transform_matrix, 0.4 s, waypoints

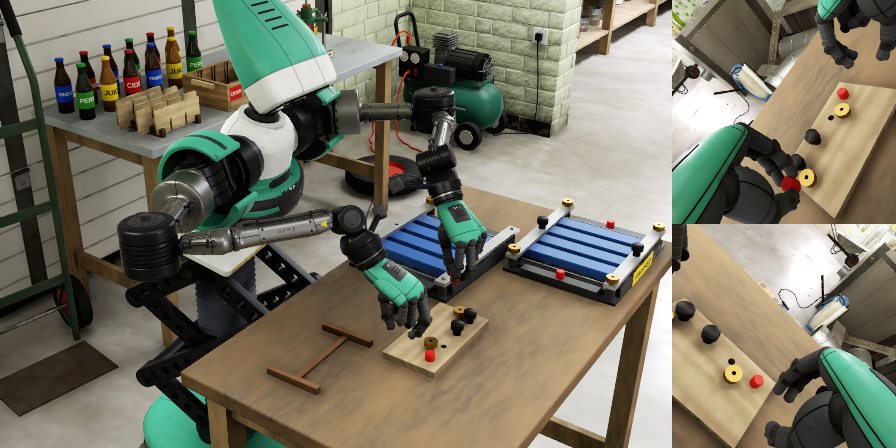R 530 -271 86, -1 1 -100, 100 0 -1, 28, tips 15 25 124, 23 69 126, 6 68 125, -10 41 66, -21 39 59. L 555 -69 96, 2 -1 -100, -79 61 -2, 8, tips 15 -35 124, 24 -58 125, 6 -58 125, -10 -42 56, -22 -42 51. Base. Camera 994 -1469 940, -40 80 -45, 90 44 0
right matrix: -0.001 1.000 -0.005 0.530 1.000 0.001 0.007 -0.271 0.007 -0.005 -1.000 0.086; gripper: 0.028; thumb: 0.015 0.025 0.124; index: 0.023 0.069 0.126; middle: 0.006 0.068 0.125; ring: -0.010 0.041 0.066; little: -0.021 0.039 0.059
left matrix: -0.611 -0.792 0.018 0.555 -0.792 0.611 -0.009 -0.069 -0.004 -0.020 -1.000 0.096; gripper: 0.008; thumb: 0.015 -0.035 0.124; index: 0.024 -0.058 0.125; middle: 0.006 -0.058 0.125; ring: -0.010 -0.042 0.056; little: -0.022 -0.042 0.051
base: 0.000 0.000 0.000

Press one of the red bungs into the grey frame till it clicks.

right matrix: 0.001 1.000 0.001 0.575 1.000 -0.001 0.006 -0.247 0.006 0.001 -1.000 0.064; thumb: 0.015 0.026 0.125; middle: 0.006 0.069 0.126; ring: -0.010 0.040 0.066; little: -0.021 0.039 0.060
left matrix: -0.606 -0.795 -0.007 0.529 -0.795 0.606 0.006 0.029 0.000 0.009 -1.000 0.096; gripper: 0.000; thumb: 0.017 -0.060 0.113; index: 0.021 -0.044 0.119; middle: 0.005 -0.045 0.119; ring: -0.010 -0.043 0.056; little: -0.021 -0.041 0.051
